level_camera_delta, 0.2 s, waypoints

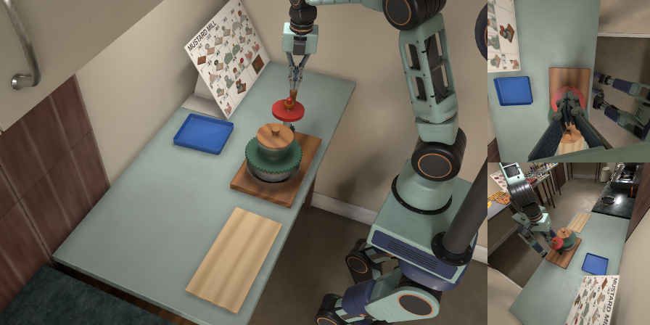R 155 813 1126, -1 100 0, 99 1 -12, 0. Base. Camera 1070, 0 72 70, 100 0 0

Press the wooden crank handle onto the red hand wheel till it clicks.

R500508499500500500500 B500500500
